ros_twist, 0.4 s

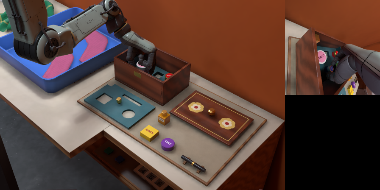R 476 77 64, -16 -29 -94, 87 -50 0, 17, tips 19 30 149, 20 79 150, 8 53 78, -13 50 71. Camera -92 -892 891, 39 67 -64, 86 -51 0

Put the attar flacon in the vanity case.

twist: {linear: {x: -0.001, y: -0.007, z: 0.168}, angular: {x: 0.00, y: 0.00, z: -0.04}}
gripper: {position: 0.015}
thumb: {thumb_x: 0.000, thumb_y: 0.000, thumb_z: 0.000}
index: {index_x: 0.000, index_y: 0.000, index_z: 0.000}
middle: {middle_x: -0.002, middle_y: 0.005, middle_z: 0.020}
ring: {ring_x: 0.000, ring_y: -0.004, ring_z: 0.011}
